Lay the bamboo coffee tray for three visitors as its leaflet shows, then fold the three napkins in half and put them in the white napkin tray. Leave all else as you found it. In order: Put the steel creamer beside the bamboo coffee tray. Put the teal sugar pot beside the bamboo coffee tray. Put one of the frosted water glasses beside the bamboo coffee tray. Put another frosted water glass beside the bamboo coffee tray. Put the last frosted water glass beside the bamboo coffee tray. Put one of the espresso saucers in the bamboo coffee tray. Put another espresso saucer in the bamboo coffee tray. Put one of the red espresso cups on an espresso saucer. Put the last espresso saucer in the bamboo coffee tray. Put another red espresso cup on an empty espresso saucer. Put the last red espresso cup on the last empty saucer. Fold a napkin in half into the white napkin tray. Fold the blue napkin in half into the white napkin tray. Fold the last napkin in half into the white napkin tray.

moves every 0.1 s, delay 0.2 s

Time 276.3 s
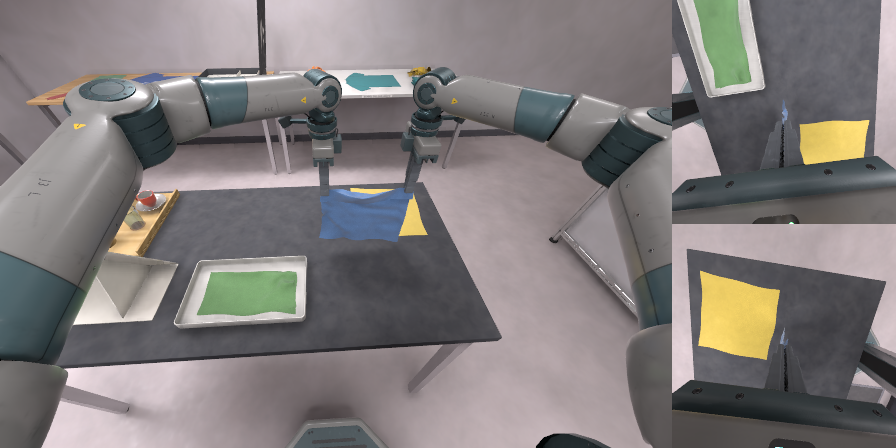C546 R551612392500600500506500400002e610546330 L491612389500600500495500600003e424539335

R501512493 L497511492
R501514490 L497514489
R501516487 L498516486
R501518482 L499518481
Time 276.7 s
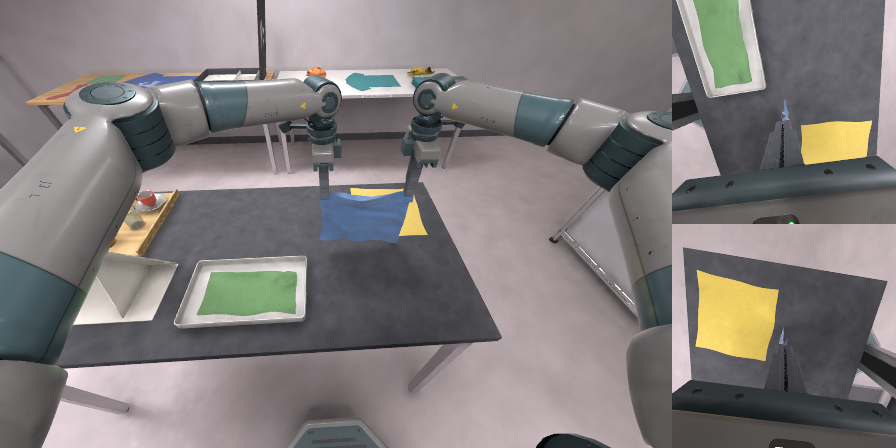C546 R551615391500600500506500400002e610547329 L491615388500600500495500600003e423540336

R501519479 L500519478
R501520476e509508495 L500520476
R501520475 L500521475
R501521473 L500522474
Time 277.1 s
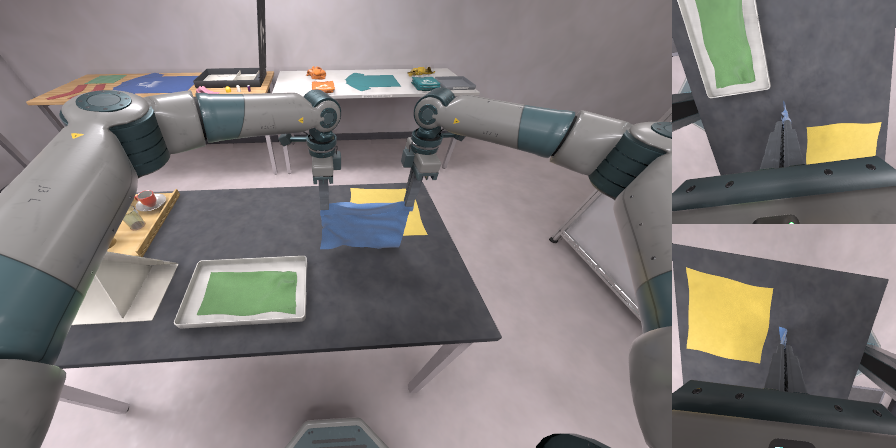C546 R552621386500600500506500400002e614550328 L491621383500600500495500600003e420542335

R500521473 L500522473
R501522473 L501522473
R501522473 L501522473e495510500
R501522473 L501522473e496509500
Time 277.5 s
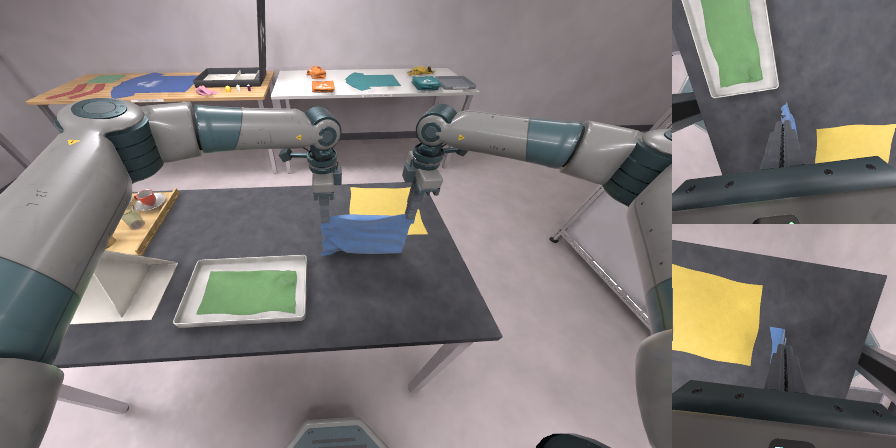C546 R552626378500600500506500400002e618551325 L491627375500600500495500600003e417544335

R501521473 L500521473
R500522473 L500522472
R500522473 L500522472
R500521473 L501522473
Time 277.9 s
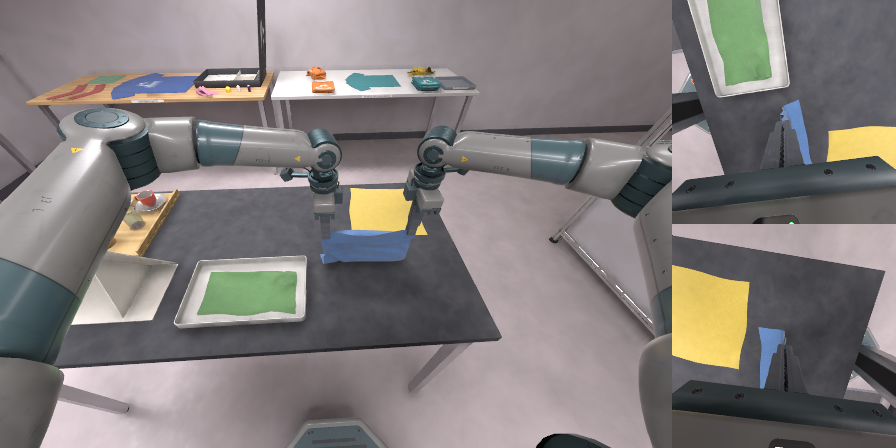C546 R553635370500600500506500400002e622555322 L491635367500600500495500600003e415548335

R500521472 L501521472
R500521472 L501520473
R501520472 L501520472
R501520472 L501520472
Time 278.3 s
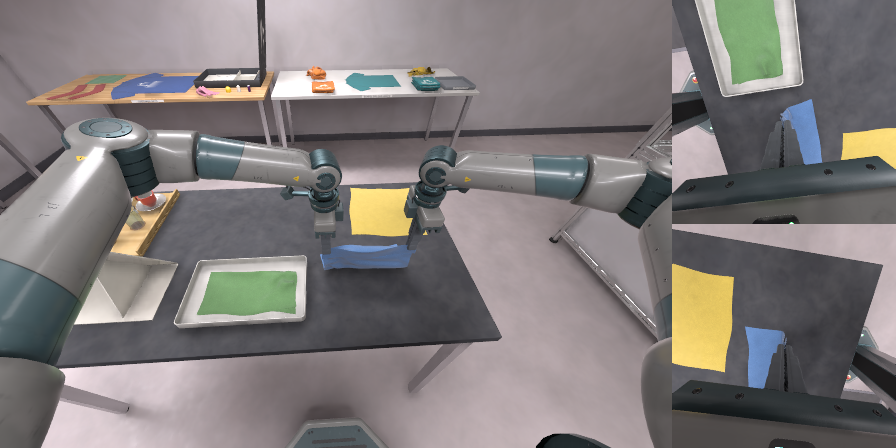C546 R553641363500600500506500400002e625559320 L492642359500600500495500600003e413551335

R501519472 L500520471
R501519472 L500520471
R501519471 L500520471
R501519472 L501519472
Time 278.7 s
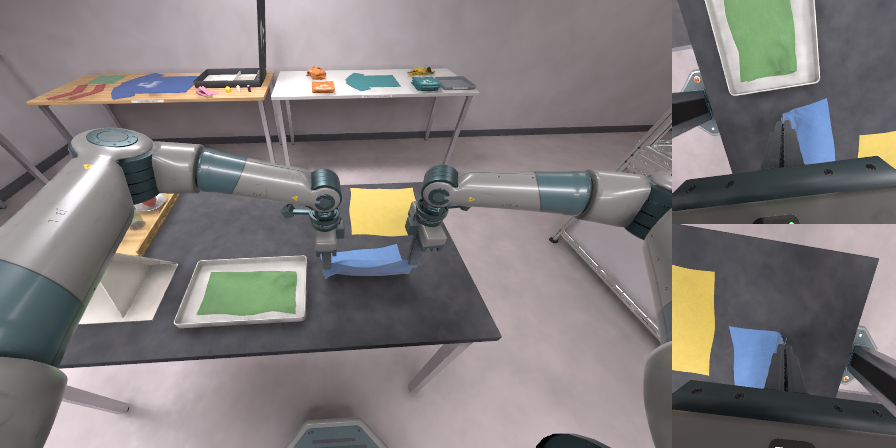C546 R553648354500600500506500400002e628562317 L492648351500600500495500600003e413555335

R500518472 L501518473
R500517475 L501517475
R500515477 L500515477
R500513480 L500513480e503508500
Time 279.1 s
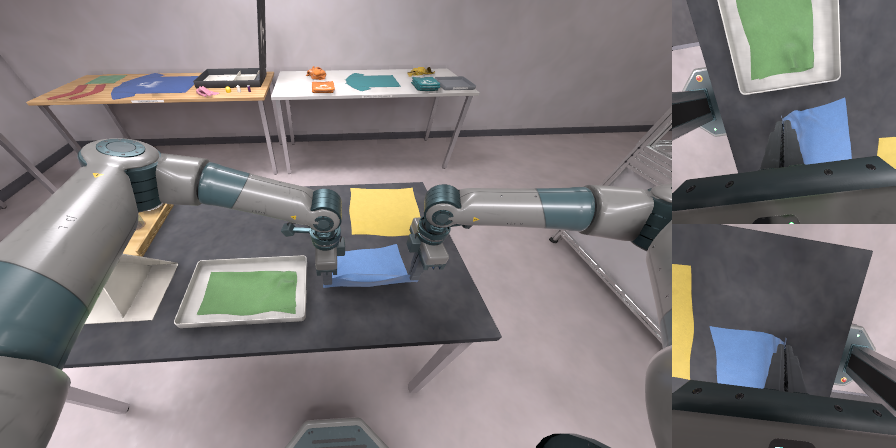C546 R554654346500600500506500400002e630566315 L493654342500600500495500600003e412559335

R500510483 L500510483
R500508486 L500509485
R500507488 L500507488
L500504492
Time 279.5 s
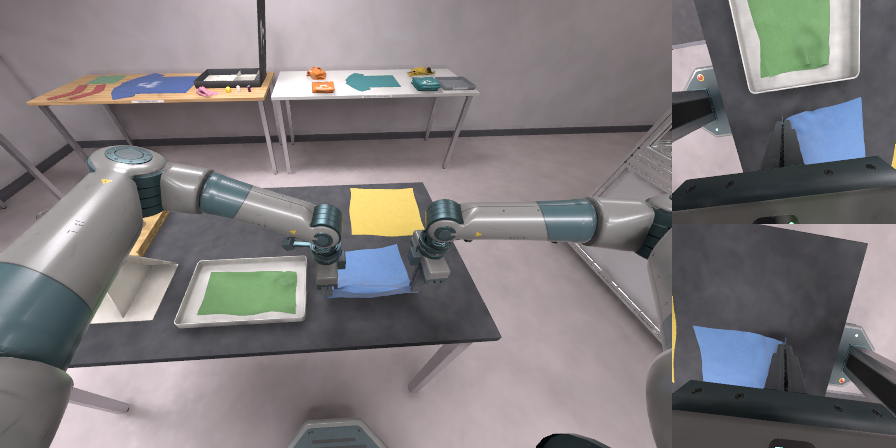C546 R554659340500600500506500400002e632569313 L493659337500600500495500600003e413562335

hold
hold
hold
hold
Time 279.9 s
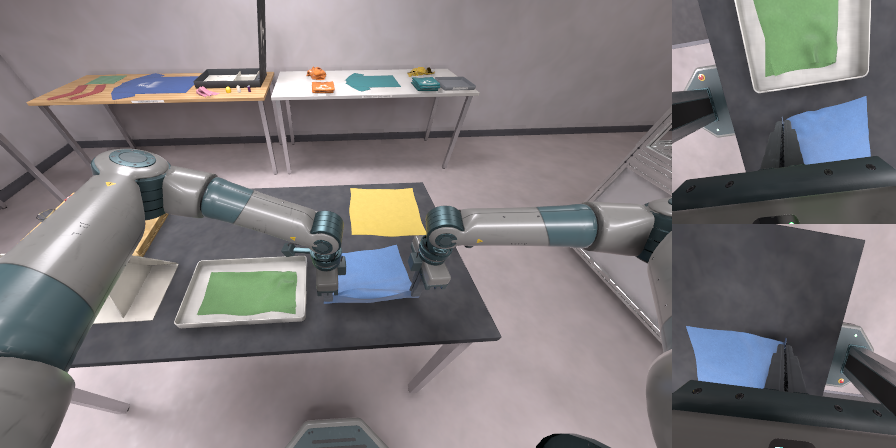C546 R554660338500600500506500400002e632571312 L493660334500600500495500600003e414564335

hold
R499500501 L499501501
R499502503 L499503503
R499504505 L499505505
R498506507 L498506507
R498507508 L498507509
R498509510 L498508510
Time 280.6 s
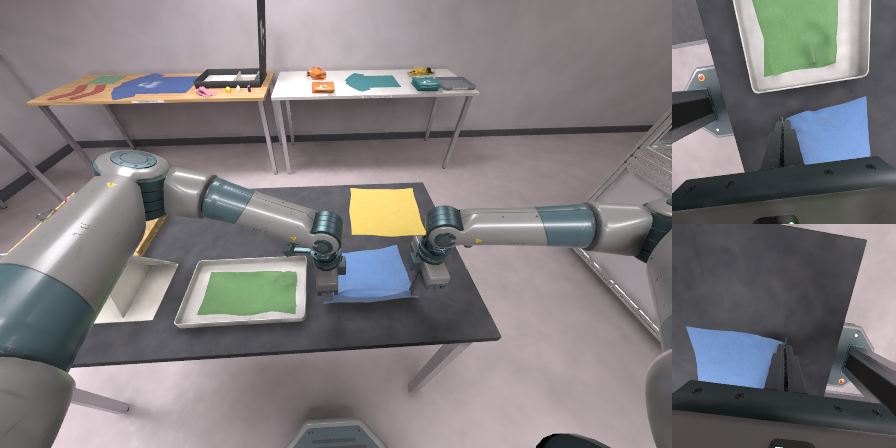C546 R554661339500600500506500400002e632571312 L493661335500600500495500600003e414564335

R499510510e493502506 L498510510
R499511511 L499511510
R499511510 L499512510
R499511509 L499512509
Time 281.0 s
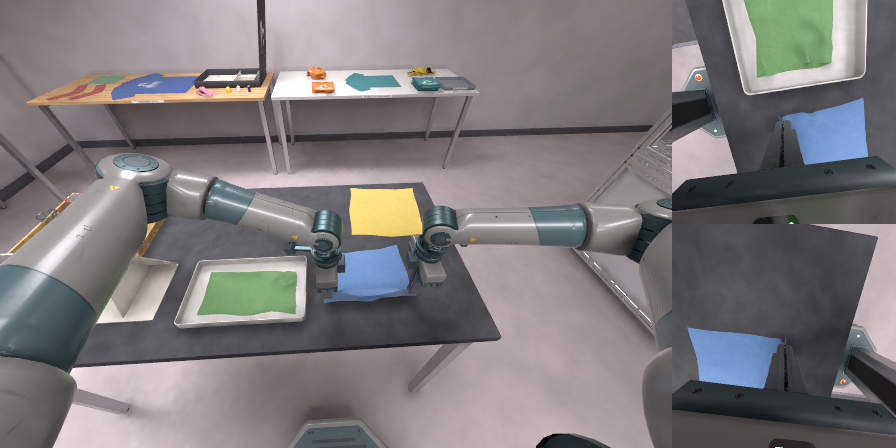C546 R554664342500600500506500400002e630572313 L493664338500600500495500600003e414566334

R499511507 L498512508
R499511507 L498511507
R499510505 L499510505
R499508503 L499509503
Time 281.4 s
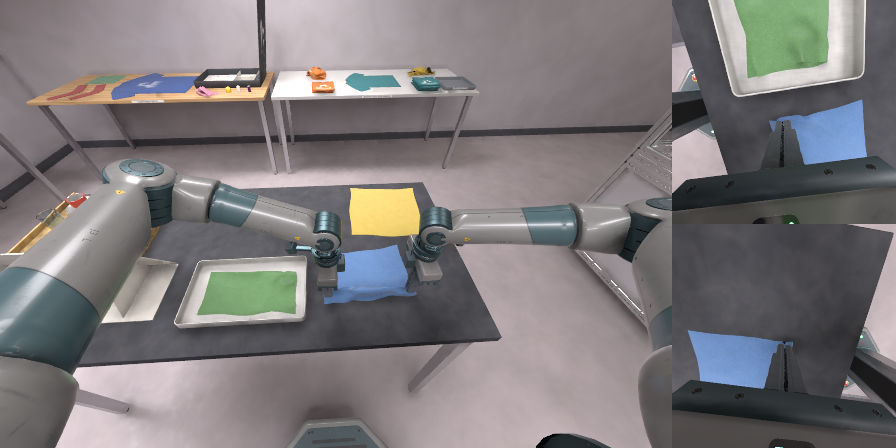C546 R554668345500600500506500400002e629573315 L493668341500600500495500600003e414568334

R499508501 L499508501
R499509501 L499505501
R499509500 L499503501
hold
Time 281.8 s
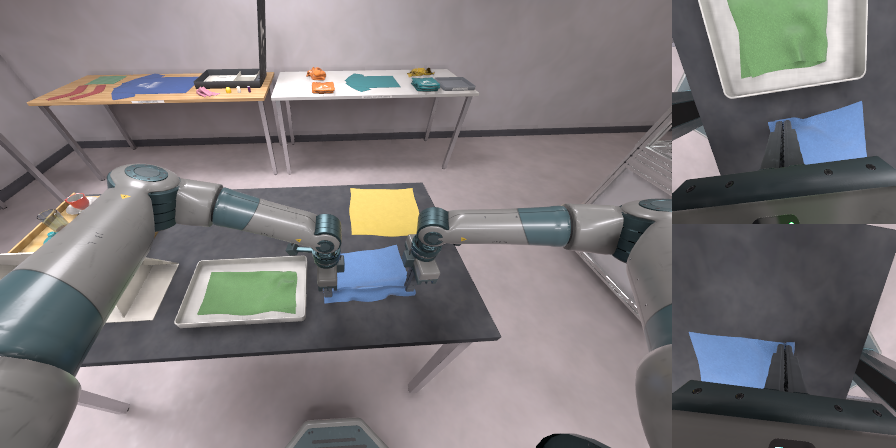C545 R554669347500600500506500400002e628574316 L493671343500600500495500600003e415571335

hold
hold
hold
R502505497500500499500
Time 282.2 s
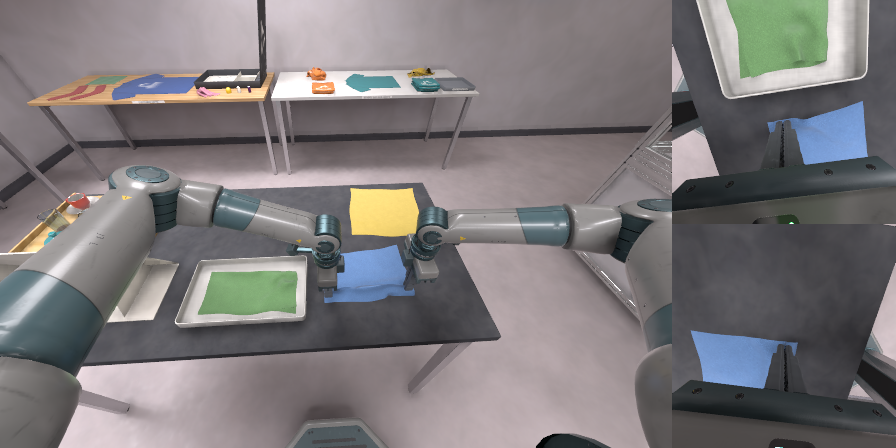C545 R553669348499600501506501400002e628574316 L493672344500600500495500600003e415571335

hold
hold
hold
R501499496 L499499499
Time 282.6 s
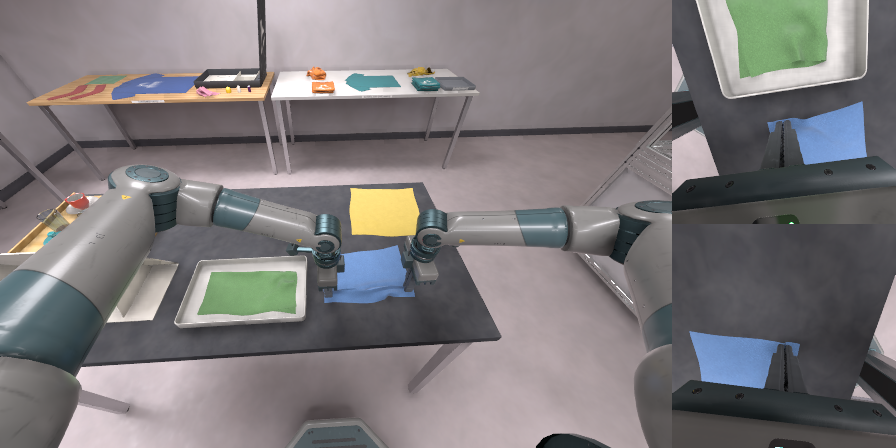C546 R554671348499600501506501400002e628575316 L493671343500600500495500600003e415571334

R501497495 L499497497
R501495492 L499495495
R500494491 L499494492501500500500
R500495488501500500500 L499494488502500500500
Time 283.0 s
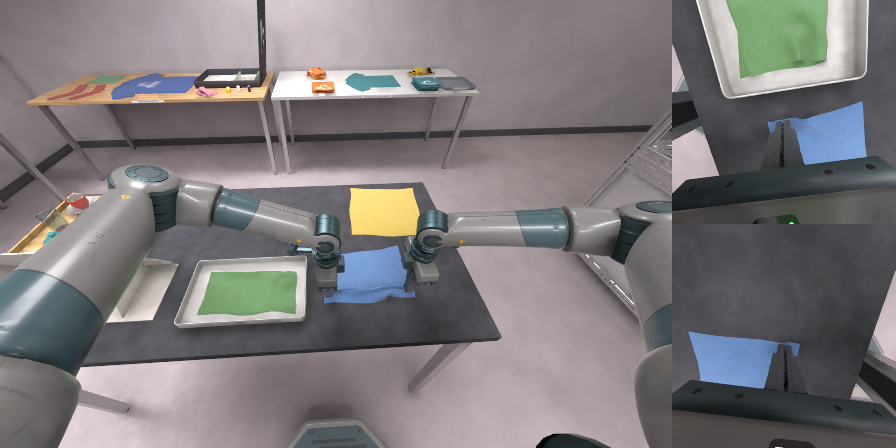C546 R554671347500600501506501400002e628575315 L493671343500600500495500600003e415571334

R500496485502500500500 L500496485503500500500
R500498483503500500500 L500498483
R500499483503500500500 L500500483503500500500
R500500482503500500500 L501500482503500500500e503499501
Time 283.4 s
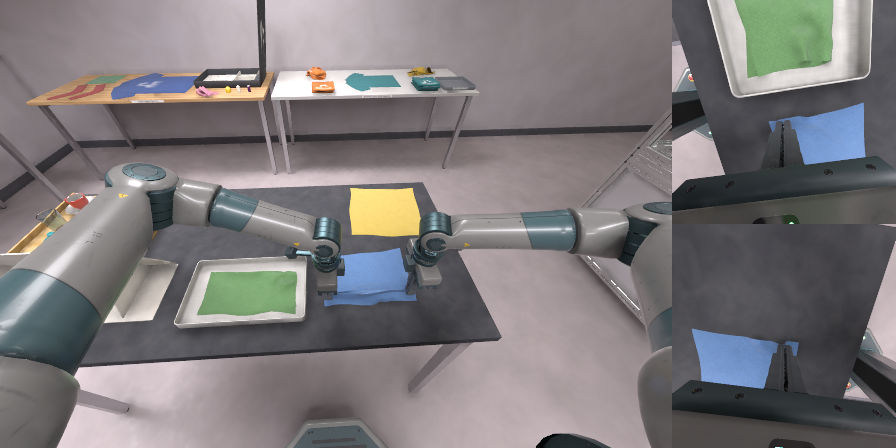C546 R554670343500600502506502400002e629575314 L493670340500600502495498600003e414570334

R500500482504500500500 L500501482503500500500
R500501483504500500500 L501502482504500500500
R500502483505500500500 L500503483504500500500
R500502484505500500500 L500503485505500501500
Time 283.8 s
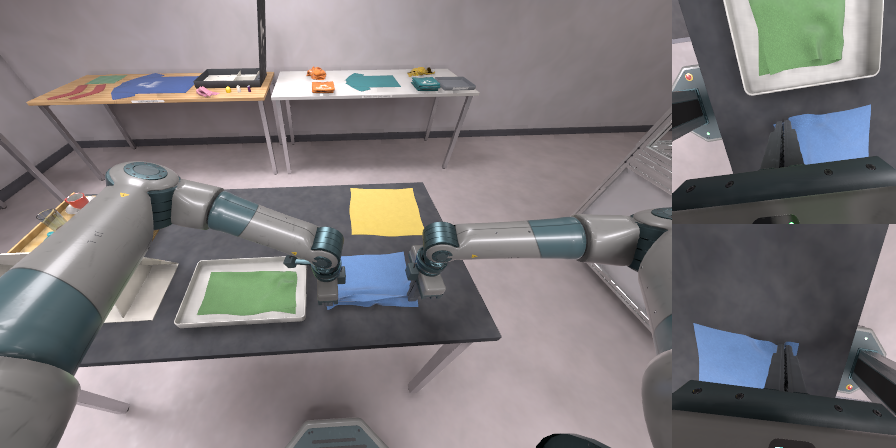C546 R554669338500600506506506400002e632575312 L493669335500600506495494600003e415569334

R500502485504500500500 L500502486505500501500
R500503488504500500500 L500502488
R500503491 L500502490503500500500
R500503493503500500500 L499503493503500500500
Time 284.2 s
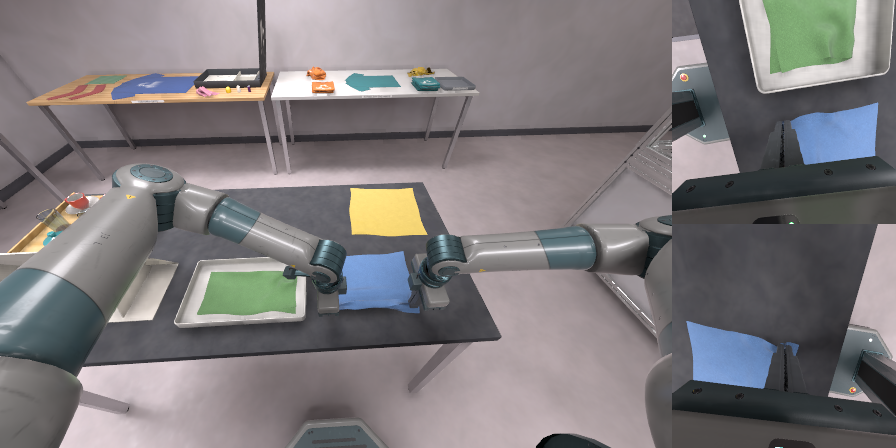C546 R555670334499599511506511401002e634577309 L494670330499599511495489599003e416571334

R499503495 L499503494
R499502497502500500500
hold
hold
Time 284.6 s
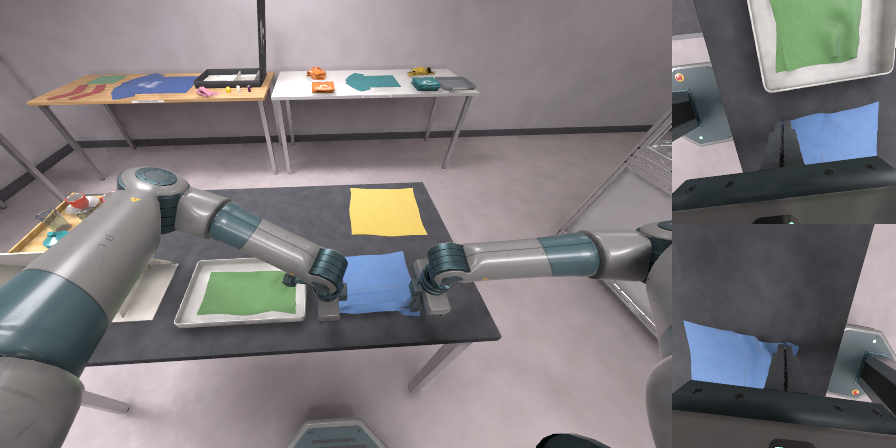C546 R555671332499599514506514401002e634578308 L494671329499599514495486599003e417572334

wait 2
R499499496498500500500e498496503 L499498497498500500500
R499496495497500500500 L499496495497500500500
R500495492495500500500 L499495492495500500500
R500494489494500499500 L500494489494500500500
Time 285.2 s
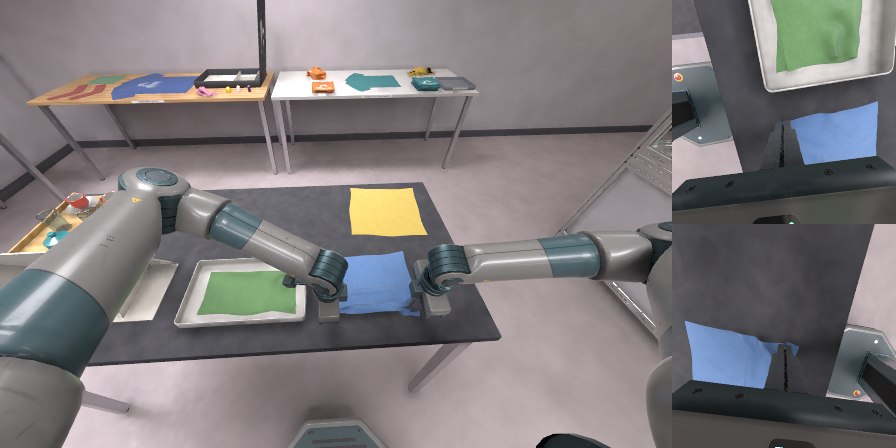C546 R555671332499599514506514401002e635579307 L494671328499599514495486599003e417572334

R500495485493500499500 L500495485493500499500
R500497482492500499500 L500497482493500499500
R500498480492500499500 L500498480492500499500
R500498480492500500500 L500499480493500499500
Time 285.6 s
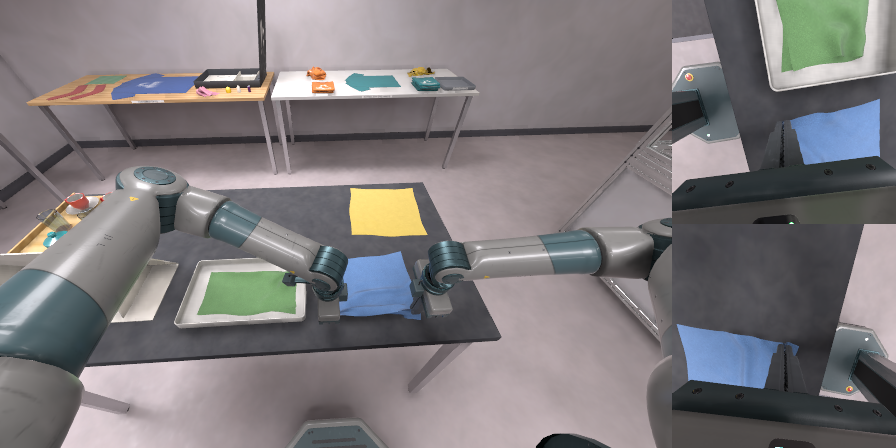C546 R555670329499600508506508401002e634577308 L494670326499600508495492600003e417572334

R500498481493500500500 L500499481493500500500
R500499483494500500500 L500499483494500500500
R500499486495500499500 L500499486495500500500
R500499488496500499500 L500499489496500500500
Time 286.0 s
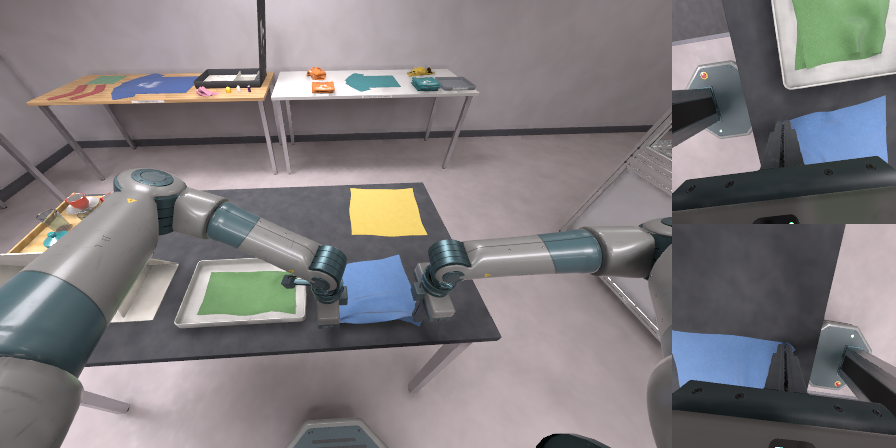C546 R555670323500600500506500400002e635577308 L494670320500600500494500600003e416573334

hold
L499500496
R499500498
hold
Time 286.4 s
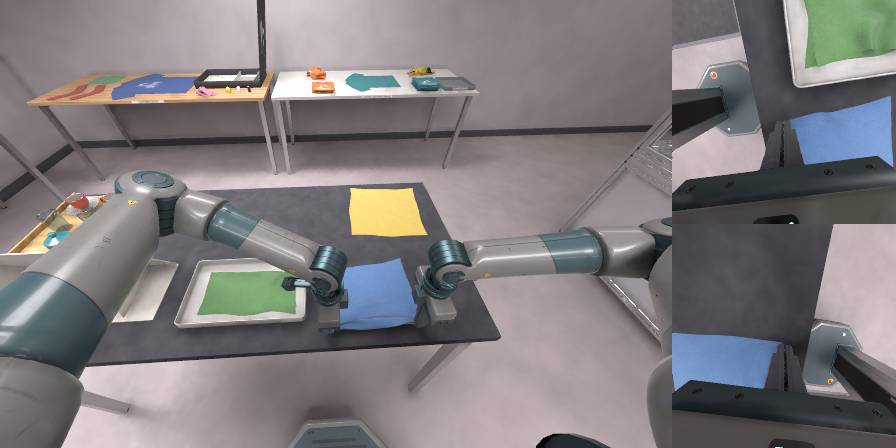C546 R555669320500600495506495400002e635577308 L494670316500600496495504600003e416574334

hold
hold
R499499499500500500522 L499499499500500500521
hold
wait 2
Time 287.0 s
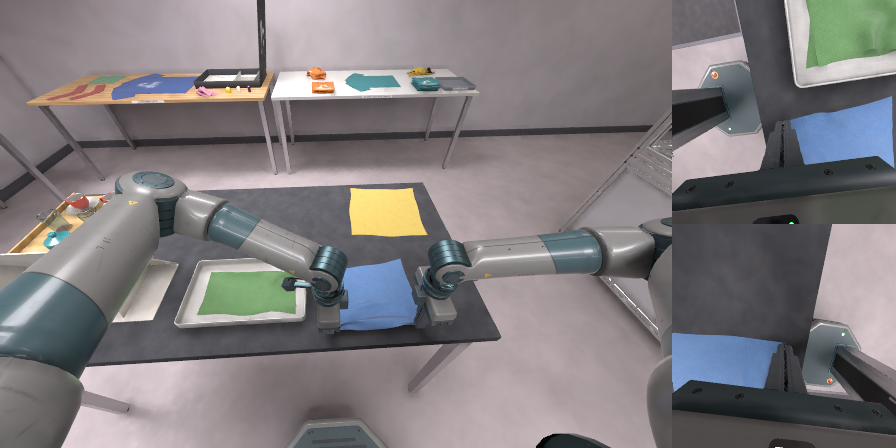C546 R555670320500600495506495400004e634577308 L494670316500600495494505600011e416574334

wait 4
R499494499 L500494499
R499489500 L501489499
R499481501 L502480500e501485503
R499475503 L503475503e501480504
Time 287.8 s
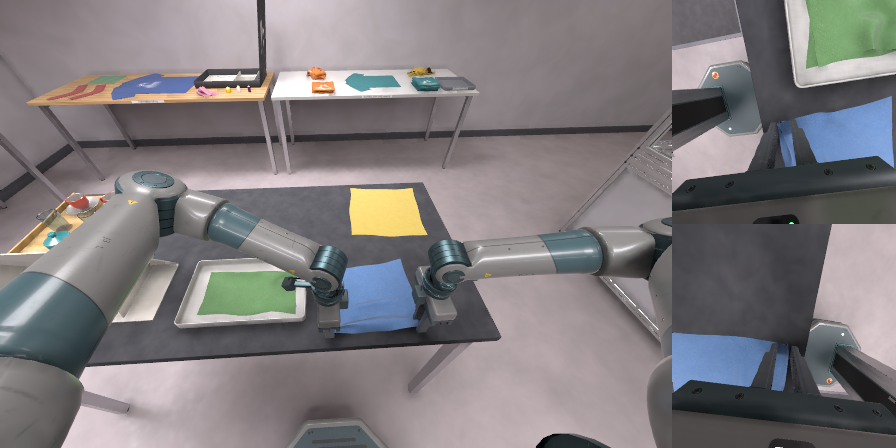C546 R555669319500600495506495400024e635577308 L494669316500600495494505600024e416574334

R498474512499500500500e498482507 L503474513499500499500
R497477523 L501477524
R496483535498500500500 L499484535498500500500
R496490543497500500500 L497490543497500500500
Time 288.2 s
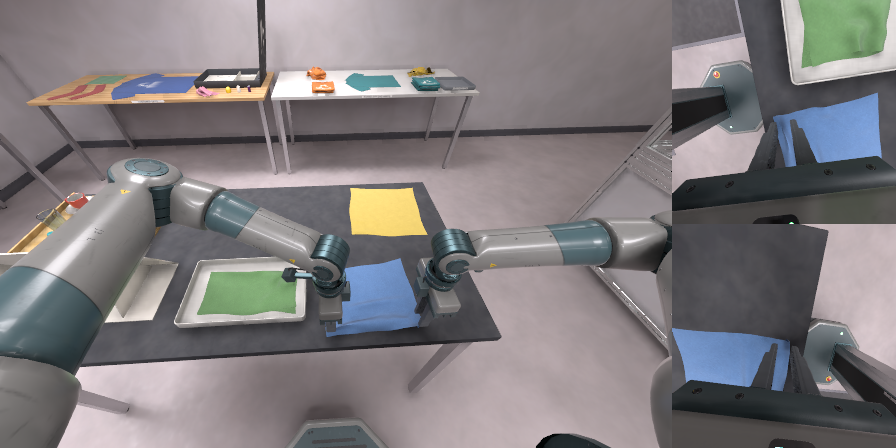C546 R555662322500600495506495400024e635573309 L495662318500600495495505600024e416568335

R496495546497500500500 L497495546497500500500
R497497547497500500500 L497498547497500500500
R497500547498500500500 L497501547497500499500
R496503546497500500500 L497504546497500499500
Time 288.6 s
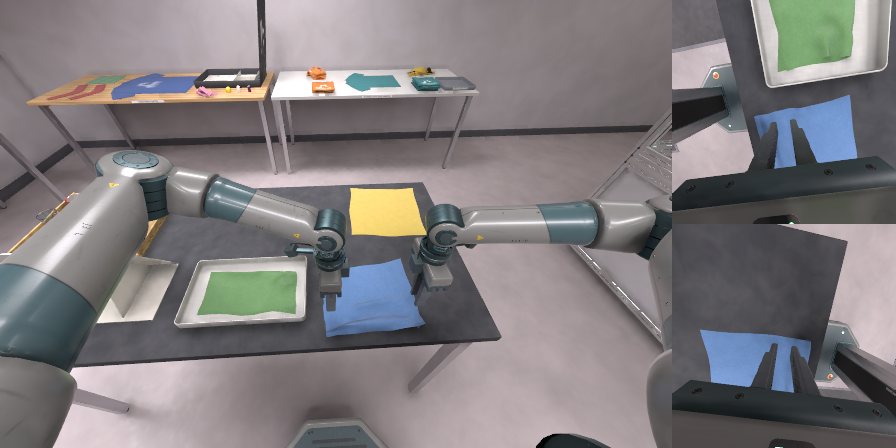C546 R554659335500600491506491401024e632569312 L495659331500600491495509599024e415564335

R496508544497500499500e476502520 L496508544497500499500
R496511541497500499500e474505520 L496511541497500500500
R497512536498500499500e477505517 L496512536
R498511530498500500500e480506514 L497511530498500500500
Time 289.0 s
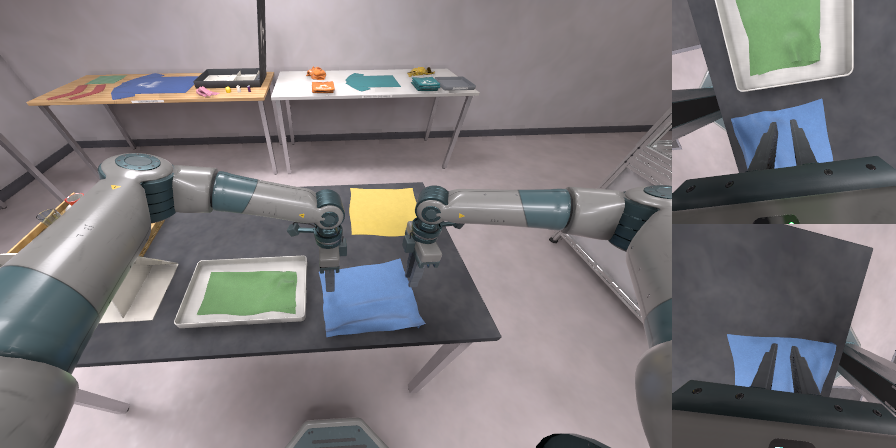C546 R553660349500599487506487401024e626570318 L494661345501599487495513599024e415566335

R498509522 L498509523
R498506516499500500500 L499506516
R499503509 L499504509
R499501504 L499502504500500500500
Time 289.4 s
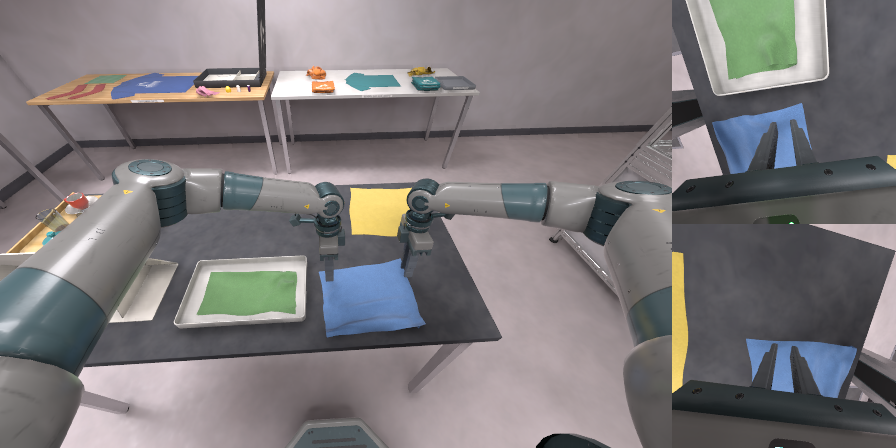C546 R553664358500599485506485401024e620571322 L494664355501599485495515599024e418569335

hold
hold
L499499499
hold
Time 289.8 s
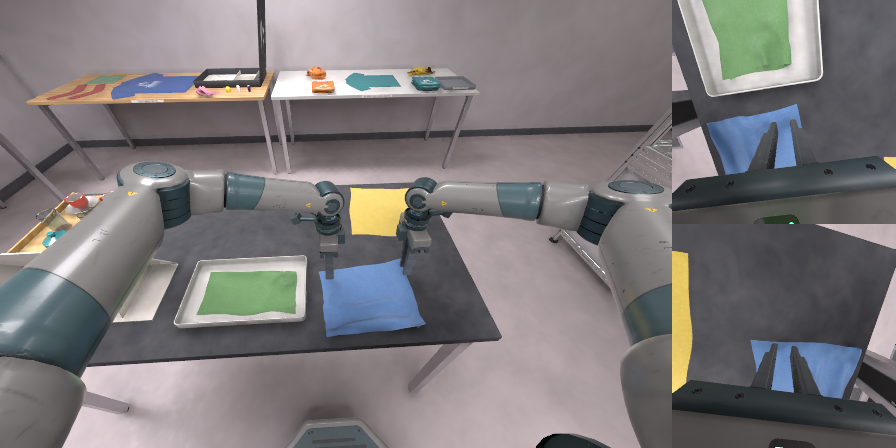C546 R553665360501599484506484401024e618571323 L494665357501599484495516599024e420570335

hold
R498500501 L498500499
R497502503 L497502499
R496503506 L496504498
R495505508 L496506498
R495505510 L495506497
R494506511 L495507497
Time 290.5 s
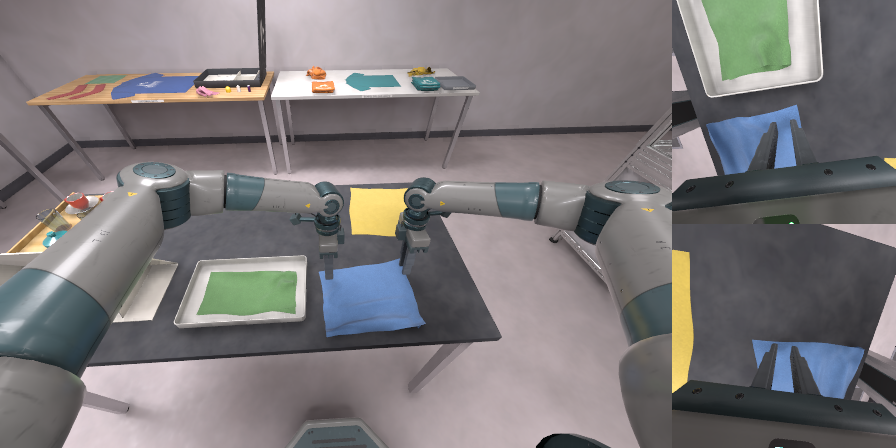C546 R552665361501599484506484401024e617572324 L493666357500599484495516599024e419570335

R494506511 L495507497
R494507510 L496507498
R496507507 L498507498
R497507505 L499506499
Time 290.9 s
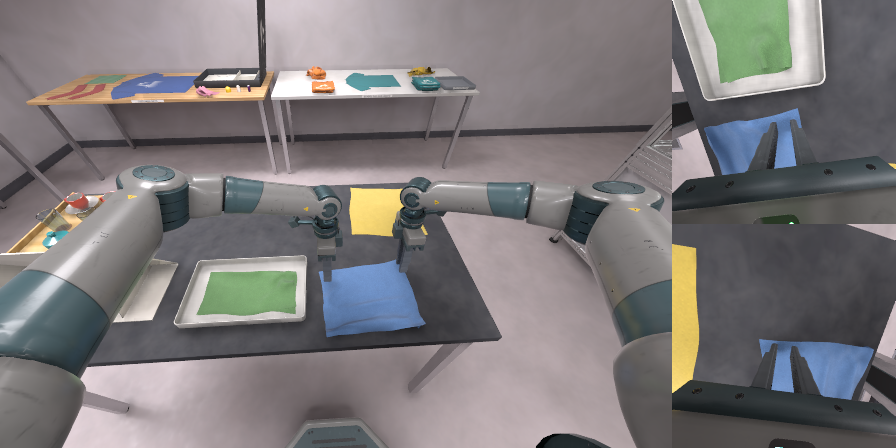C546 R551668365501599484506484401024e614573326 L492668356500599484495516599024e418571334

R498506502 L499505499
R499505500 L499503499
R500503500 L499502501
R500502502 L499501503
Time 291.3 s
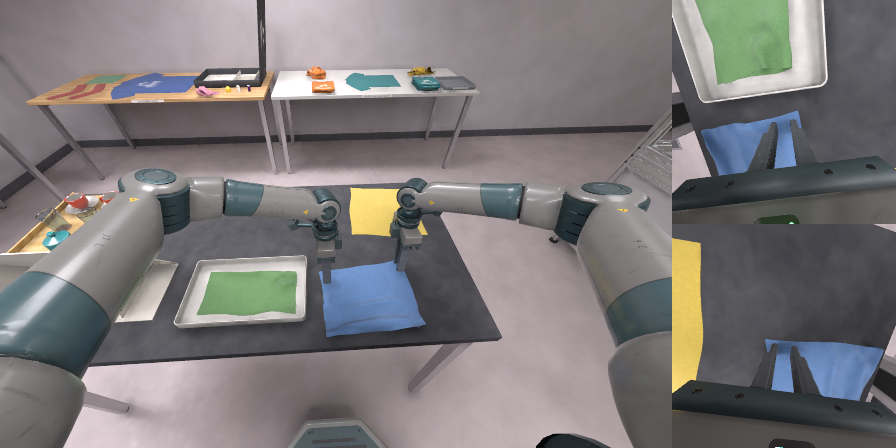C546 R550670367501599484506484401024e612575327 L492670356501599484495516599024e418573334

R500502504 L499501506
R499502506 L498501509
R499502509 L498501513
R499502511 L498501516
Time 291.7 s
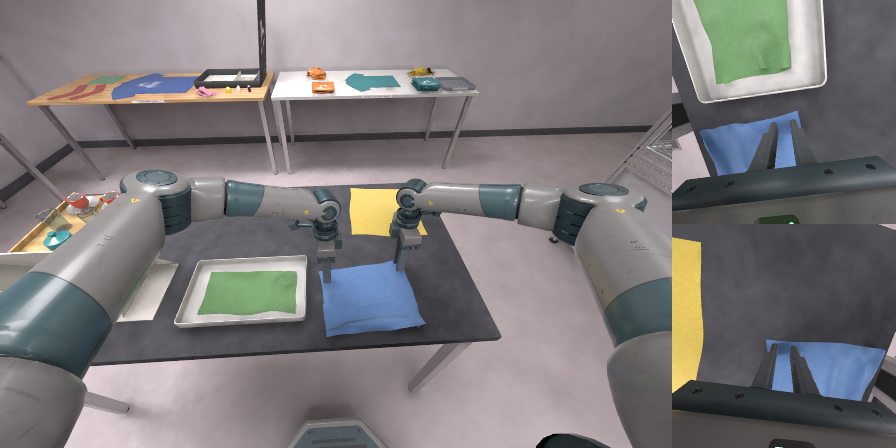C545 R550670368501599485506485401023e612575327 L492671357501599484495516599023e419573335

R500502513 L498501519
R500502515 L499501521
R500501517 L499501523
R500501518 L498501524
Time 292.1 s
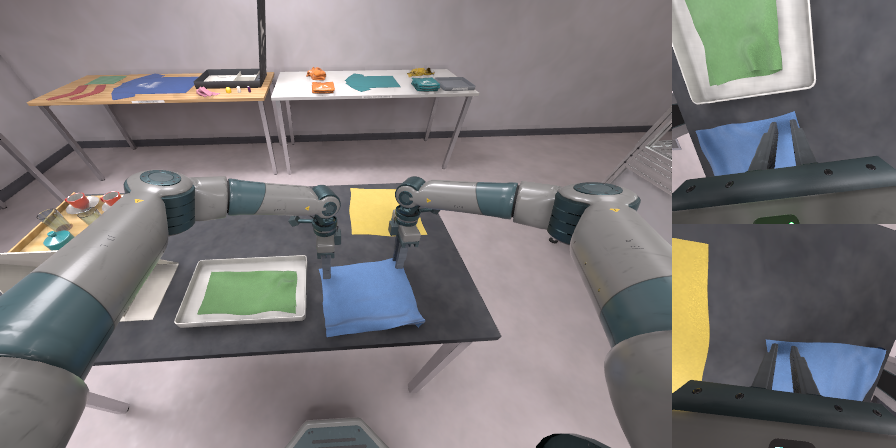C545 R550670371501599484506484401023e610575329 L491670362501599484495516599023e420574335

R500501519 L498501524
R499502519 L498501524
R499502519 L498501524
R499502519 L498501524
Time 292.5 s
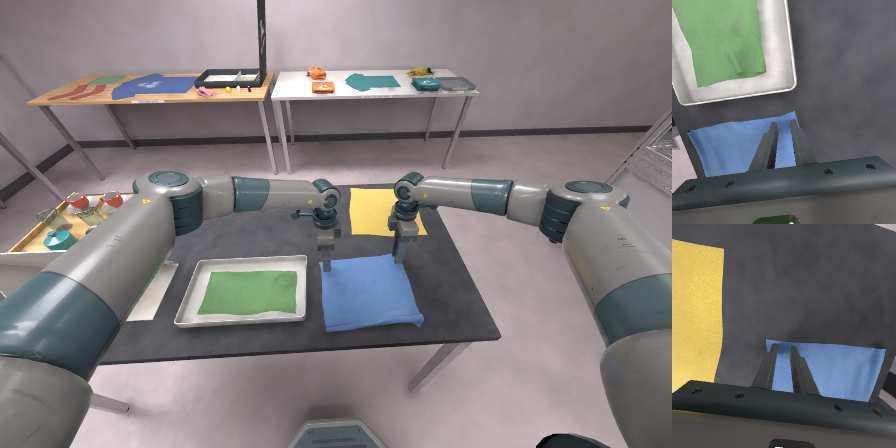C546 R550670376501599484506484401023e607576330 L491670368501599484495516599023e424574335

R500501518 L498501524
R499501517 L498501523
R500502516 L498501521
R499502514 L498501519
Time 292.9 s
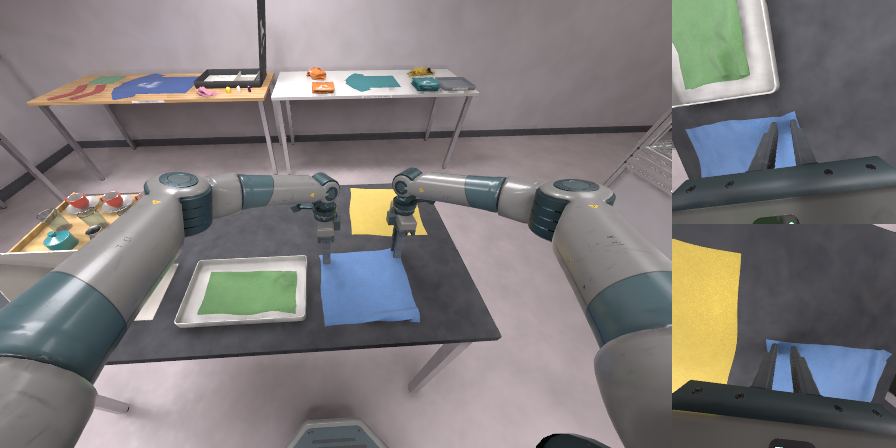C545 R550670382501599484506484401023e603576332 L491670376501599484495516599023e428575336

R499502512 L498501516
R499502510 L499501514
R500502508 L498501512
R500502507 L498501509
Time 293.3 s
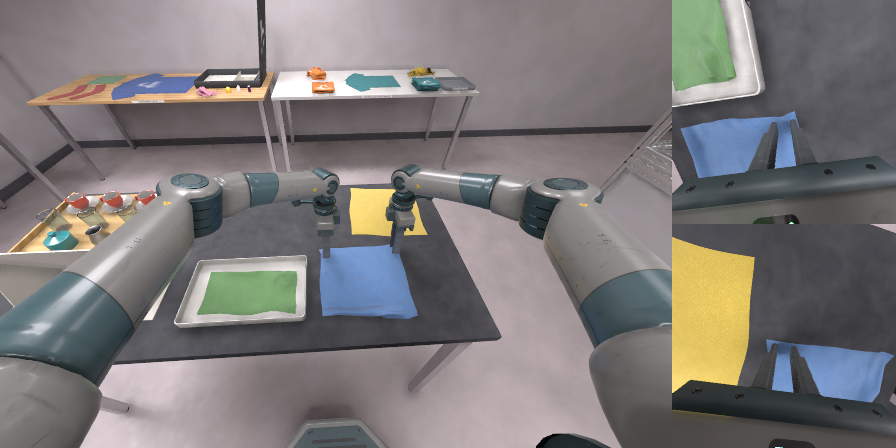C546 R550670386501599484506484401023e599576333 L491670382501599484495516599023e432576336

L499501506
hold
hold
hold
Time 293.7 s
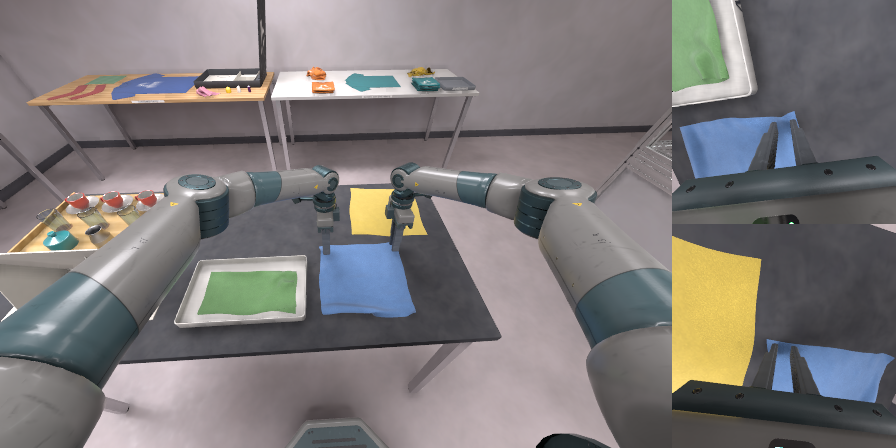C546 R550670388501599484506484401023e598577334 L490670385501599484495516599023e435576336

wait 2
R500497500 L499496500
R500493500 L499492500
R499487497501500500500 L499486497501499500500
R499483493502500500500 L499483493502500500500
